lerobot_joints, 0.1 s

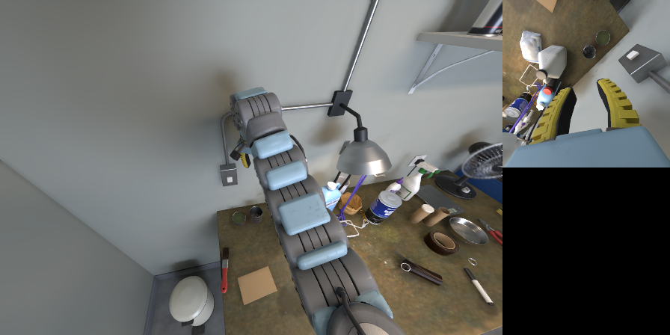R joints 50 35 -27 6 6 -40 -142, 774 -127 440, 8 -14 -99, 53 84 -7, 40. Torso joints 504. Base. Camera 301 -17 879, 72 -15 -68, -20 -98 0
{"j1.pos": 50.4, "j2.pos": 35.5, "j3.pos": -27.2, "j4.pos": 6.0, "j5.pos": 6.1, "j6.pos": -39.8, "j7.pos": -141.5, "grip.pos": 44, "t1.pos": 503.7, "forward.pos": 0.0, "left.pos": 0.0, "turn_left.pos": 0.0}

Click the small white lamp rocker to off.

{"j1.pos": 50.6, "j2.pos": 35.4, "j3.pos": -27.2, "j4.pos": 6.1, "j5.pos": 6.0, "j6.pos": -39.8, "j7.pos": -115.7, "grip.pos": 0, "t1.pos": 503.7, "forward.pos": 0.0, "left.pos": 0.0, "turn_left.pos": 0.0}
